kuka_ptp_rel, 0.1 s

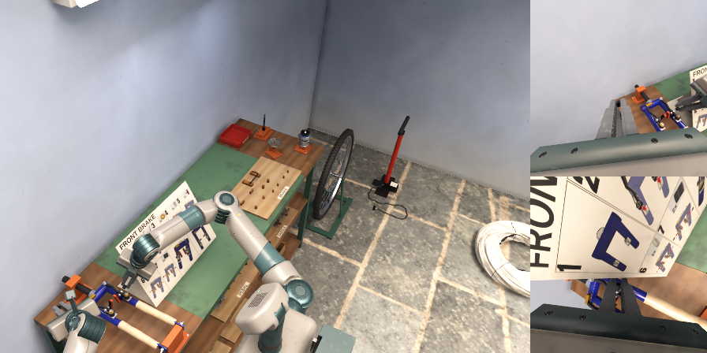R joints 104 28 -89 104 -97 84 157, 664 -63 124, 39 10 -92, -90 -17 -40, 10. L joints 126 53 -96 120 -105 65 58, 661 203 320, 79 -24 -56, -29 -96 0, 10. Torso joints 578. Base. Camera -181 648 1568, 31 -69 -66, -89 -46 6

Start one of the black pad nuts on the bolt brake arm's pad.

R: GRIP(0.0)
L: GRIP(0.3)
